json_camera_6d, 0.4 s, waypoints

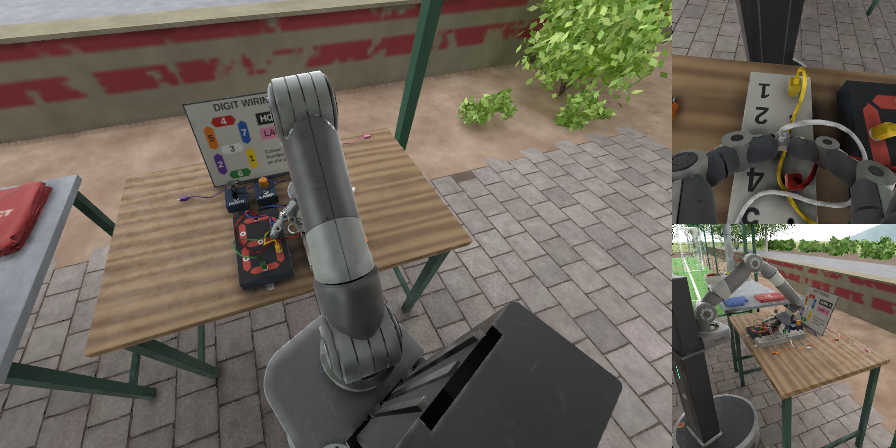R -73 19 851, 18 97 15, -95 21 -23, 7, tips 0 -18 157, 30 126 155, 0 13 159, -30 126 155. Base. Head -41 53. Camera 1559, 0 -60 -80
{"arm": {"position": [-0.073, 0.019, 0.851], "rotation": [0.250, 0.100, -0.963, -0.952, 0.205, -0.226], "gripper": 0.007, "thumb": [0.000, -0.018, 0.157], "index": [0.030, 0.126, 0.155], "middle": [0.000, 0.013, 0.159], "ring": [-0.030, 0.126, 0.155]}, "base": [0.000, 0.000, 0.000], "head": [-0.707, 0.923]}

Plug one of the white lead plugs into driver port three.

{"arm": {"position": [-0.085, 0.025, 0.850], "rotation": [0.250, 0.101, -0.963, -0.952, 0.209, -0.225], "gripper": 0.000, "thumb": [0.000, -0.001, 0.147], "index": [0.030, 0.126, 0.155], "middle": [0.000, -0.014, 0.141], "ring": [-0.030, 0.126, 0.155]}, "base": [0.000, 0.000, 0.000], "head": [-0.706, 0.923]}
